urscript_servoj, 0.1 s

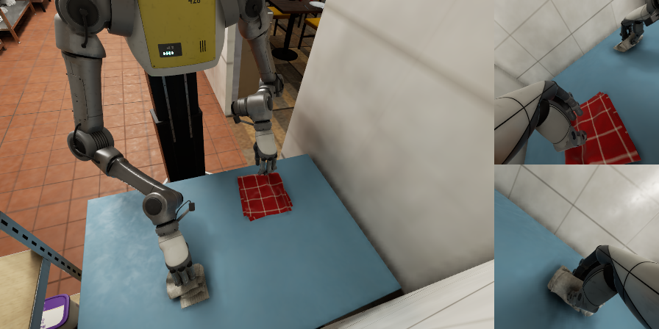R joints 8 20 -35 87 -25 -42 61, 630 -206 873, 32 -1 -95, 95 -5 32, 12, tips 16 35 134, 25 64 135, 7 63 135, -12 60 132. L joints -2 30 -45 133 -7 -82 45, 417 161 973, 0 0 -100, -99 14 0, 28, tips 15 -28 134, 25 -73 136, 7 -73 135, -11 -73 132. Torso joints 929. Base. Camera 872 -219 1642, -54 38 -75, 48 87 10
servoj([0.1451, 0.3500, -0.6053, 1.5112, -0.4391, -0.7400, 1.0613]) # right
rq_move(225) # right
set_thumb([0.016, 0.035, 0.134]) # right
set_index([0.025, 0.064, 0.135]) # right
set_middle([0.007, 0.063, 0.135]) # right
set_ring([-0.012, 0.060, 0.132]) # right
servoj([-0.0397, 0.5218, -0.7870, 2.3220, -0.1168, -1.4333, 0.7870]) # left
rq_move(186) # left
set_thumb([0.015, -0.028, 0.134]) # left
set_index([0.025, -0.073, 0.136]) # left
set_middle([0.007, -0.073, 0.135]) # left
set_ring([-0.011, -0.073, 0.132]) # left
set_torso([0.929])
set_base([0.000, 0.000, 0.0000])

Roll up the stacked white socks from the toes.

servoj([0.2615, 0.4135, -0.6462, 1.5991, -0.1247, -0.9822, 0.9256]) # right
rq_move(255) # right
set_thumb([0.017, 0.049, 0.130]) # right
set_index([0.024, 0.057, 0.133]) # right
set_middle([0.006, 0.058, 0.133]) # right
set_ring([-0.012, 0.058, 0.131]) # right
servoj([-0.0408, 0.5224, -0.7871, 2.3233, -0.1177, -1.4330, 0.7870]) # left
rq_move(184) # left
set_base([0.000, 0.000, -0.0007])
